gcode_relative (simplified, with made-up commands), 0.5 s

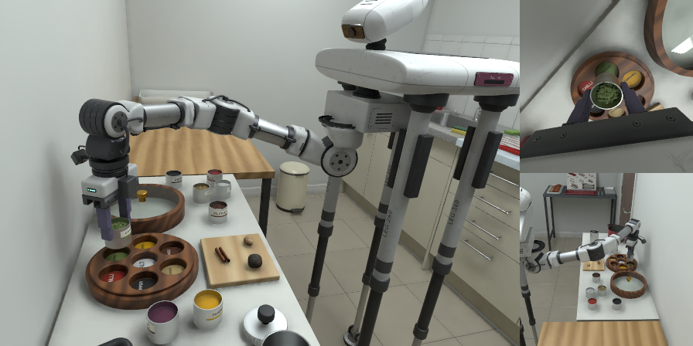R 849 141 100, -1 0 -100, -57 -82 1, 51. Base. Camera 827 805 485, -37 -85 -38, -93 37 7

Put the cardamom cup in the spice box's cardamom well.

G91 G1 X5.5 Y-8.5 Z0.7 A0.0 B0.0 C-0.5 S44.0
